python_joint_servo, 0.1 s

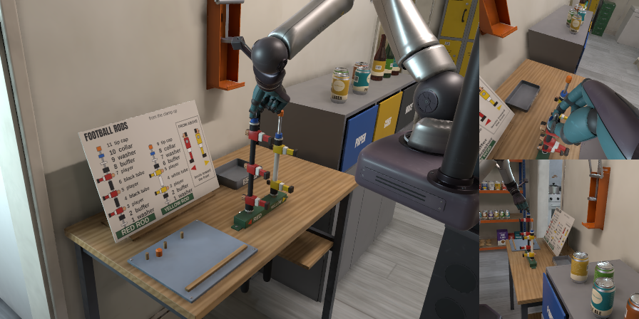R joints 7 45 71 114 100 -94 1, 447 182 322, 44 9 -90, 21 -98 1, 0, tips 16 35 124, 17 55 125, 6 45 63, -10 41 57, -22 41 52. Torso joints 721. Base. Camera -320 895 652, 69 -60 -41, -64 -77 4
arm.servo_j([0.127, 0.787, 1.232, 1.987, 1.739, -1.644, 0.024])
arm.gripper.move(0.000)
arm.move_thumb(0.016, 0.035, 0.124)
arm.move_index(0.017, 0.055, 0.125)
arm.move_middle(0.006, 0.045, 0.063)
arm.move_ring(-0.010, 0.041, 0.057)
arm.move_little(-0.022, 0.041, 0.052)
torso.move(0.721)
base.move(0.000, 0.000, 0.000)

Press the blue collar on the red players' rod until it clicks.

arm.servo_j([0.135, 0.777, 1.243, 1.983, 1.754, -1.642, 0.008])
arm.move_thumb(0.016, 0.045, 0.121)
arm.move_index(0.018, 0.044, 0.122)
arm.move_ring(-0.010, 0.042, 0.056)
arm.move_little(-0.021, 0.041, 0.051)
